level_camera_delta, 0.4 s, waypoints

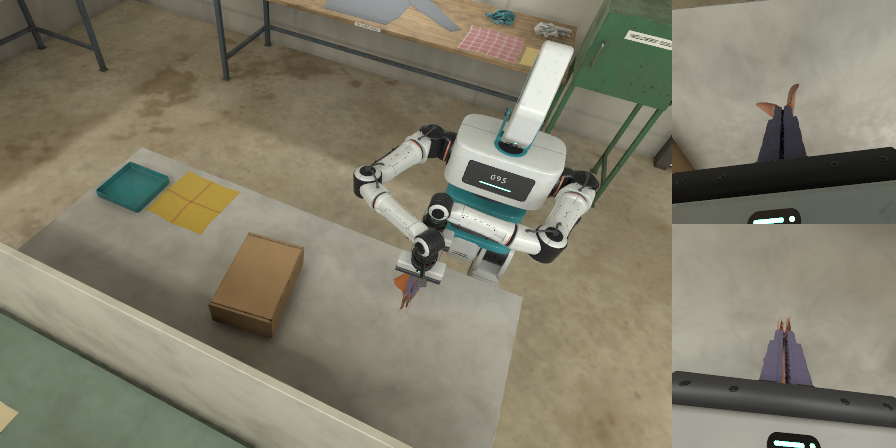R 310 1135 726, 2 100 6, -94 0 35, 5. L 348 1135 827, -2 100 -6, 93 0 -36, 2. Base. Camera 1327, 5 75 65, 100 -7 0

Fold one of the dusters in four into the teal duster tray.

R500500500500500500497 L500500500500500500498 B499500497
